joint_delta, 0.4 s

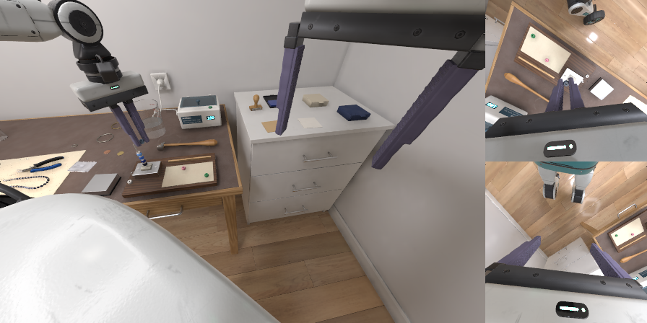R joints 134 2 -96 75 -46 97 -106, 369 51 309, 0 0 -100, 0 100 0, 128. L joints 27 123 -27 110 119 -83 87, 294 506 171, 1 -1 -100, -100 10 -1, 14. Torso joints 227. Camera 138 46 451, 60 40 -69, 55 -83 0

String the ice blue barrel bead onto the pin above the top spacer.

L533496454458485481385495
